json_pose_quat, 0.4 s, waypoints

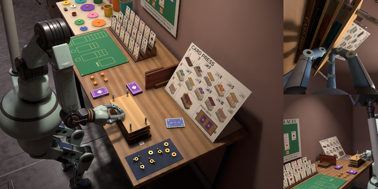R 270 -341 93, 91 0 -42, 42 -3 91, 7, tips 0 -15 147, 7 7 145, -7 7 145. Base. Camera -28 -1146 1079, 32 63 -71, 89 -45 0
{"arm": {"position": [0.270, -0.341, 0.093], "rotation": [0.373, 0.606, 0.587, 0.386], "gripper": 0.007, "thumb": [0.000, -0.015, 0.147], "index": [0.007, 0.007, 0.145], "middle": [-0.007, 0.007, 0.145]}, "base": [0.000, 0.000, 0.000]}

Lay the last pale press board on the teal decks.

{"arm": {"position": [0.267, -0.341, 0.092], "rotation": [0.370, 0.608, 0.588, 0.384], "gripper": 0.016, "thumb": [0.000, -0.015, 0.146], "index": [0.016, 0.008, 0.147], "middle": [-0.016, 0.007, 0.147]}}
